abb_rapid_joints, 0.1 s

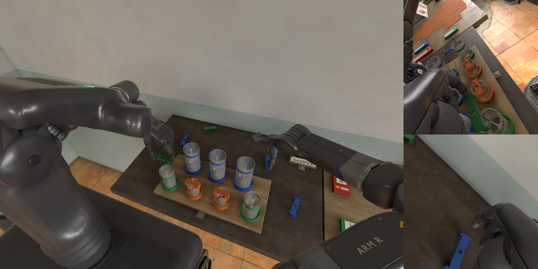R joints 109 49 -118 99 73 -40 48, 563 -207 45, -2 8 -100, 97 24 0, 54, tips 15 -1 124, 15 94 125, 6 44 74, -10 40 66, -22 40 59. L joints 85 53 -62 123 113 -77 -17, 327 112 170, -9 0 -100, 0 100 0, 37, tips 15 -11 124, 15 -82 125, 6 -44 65, -10 -42 58, -22 -41 52. Torso joints 253. Base. Camera -5 -198 652, 66 32 -68, 39 -92 -6
T_ROB_R: MoveAbsJ [108.8,48.9,-117.8,98.7,73.3,-40.3,47.9], vmax, fine, tool0;
T_ROB_R: g_MoveTo 54.3;
T_ROB_R: Set_thumb [15.0,-0.7,124.3];
T_ROB_R: Set_index [15.5,93.8,125.3];
T_ROB_R: Set_middle [5.9,43.5,73.8];
T_ROB_R: Set_ring [-9.8,40.1,65.9];
T_ROB_R: Set_little [-21.5,39.5,59.0];
T_ROB_L: MoveAbsJ [84.9,52.9,-61.5,123.1,112.8,-77.0,-17.3], vmax, fine, tool0;
T_ROB_L: g_MoveTo 36.9;
T_ROB_L: Set_thumb [15.0,-11.4,124.3];
T_ROB_L: Set_index [15.4,-82.0,125.2];
T_ROB_L: Set_middle [6.0,-44.5,65.0];
T_ROB_L: Set_ring [-9.8,-41.8,57.7];
T_ROB_L: Set_little [-21.8,-40.8,52.1];
Set_torso [253.4];
Set_base [0.0,0.0,0.0];

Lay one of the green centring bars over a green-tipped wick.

T_ROB_R: MoveAbsJ [108.9,48.9,-117.8,98.8,73.1,-40.4,48.1], vmax, fine, tool0;
T_ROB_R: g_MoveTo 54.5;
T_ROB_R: Set_thumb [15.4,-0.8,124.2];
T_ROB_R: Set_index [15.5,94.0,125.2];
T_ROB_R: Set_middle [5.8,43.7,73.1];
T_ROB_R: Set_ring [-9.8,40.0,65.9];
T_ROB_R: Set_little [-21.3,39.6,59.1];
T_ROB_L: MoveAbsJ [84.7,52.9,-61.6,123.3,112.6,-76.8,-17.4], vmax, fine, tool0;
T_ROB_L: g_MoveTo 21.3;
T_ROB_L: Set_thumb [15.7,-18.4,123.5];
T_ROB_L: Set_index [15.5,-75.7,125.2];
T_ROB_L: Set_middle [6.0,-43.9,65.4];
T_ROB_L: Set_ring [-9.9,-41.9,57.5];
T_ROB_L: Set_little [-21.3,-40.4,52.7];
Set_base [-0.1,0.1,0.0];
